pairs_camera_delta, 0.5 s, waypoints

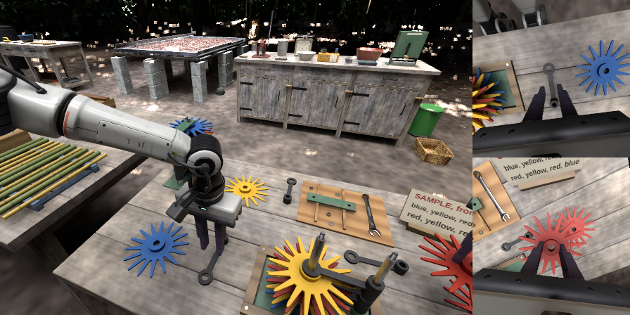R 458 206 416, 0 83 55, 59 44 -67, 40. L -57 212 525, 0 83 55, -93 -20 30, 30. Base. Camera 530, 0 -83 -55

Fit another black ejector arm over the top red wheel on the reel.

R: position x=-138 y=-125 z=-29 rotation rx=+0.0 ry=+1.2 rz=+0.9 grip=-10 | L: position x=+0 y=+0 z=+0 | base forward=+0 left=+0 turn_left=+0.0
